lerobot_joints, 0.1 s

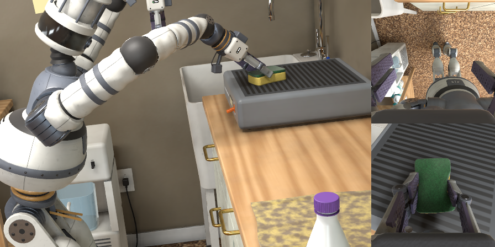R joints 145 15 71 76 -90 -53 49, 615 -2 130, 70 24 -67, 32 -95 0, 47. L joints 166 26 80 81 -42 -111 60, 336 122 225, 0 0 -100, 0 -100 0, 120. Torso joints 387. Camera 346 -1713 574, 2 95 -32, 99 -6 -10
{"right_j1.pos": 145.1, "right_j2.pos": 14.5, "right_j3.pos": 70.7, "right_j4.pos": 76.3, "right_j5.pos": -89.7, "right_j6.pos": -53.2, "right_j7.pos": 48.7, "right_grip.pos": 39, "left_j1.pos": 166.2, "left_j2.pos": 26.1, "left_j3.pos": 80.0, "left_j4.pos": 81.3, "left_j5.pos": -42.1, "left_j6.pos": -111.4, "left_j7.pos": 60.4, "left_grip.pos": 100, "t1.pos": 387.0}

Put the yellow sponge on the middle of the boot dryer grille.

{"right_j1.pos": 145.7, "right_j2.pos": 18.5, "right_j3.pos": 69.9, "right_j4.pos": 79.0, "right_j5.pos": -89.4, "right_j6.pos": -52.6, "right_j7.pos": 47.0, "right_grip.pos": 38, "left_j1.pos": 166.2, "left_j2.pos": 26.0, "left_j3.pos": 80.0, "left_j4.pos": 81.2, "left_j5.pos": -42.1, "left_j6.pos": -111.4, "left_j7.pos": 60.4, "left_grip.pos": 100, "t1.pos": 387.0}
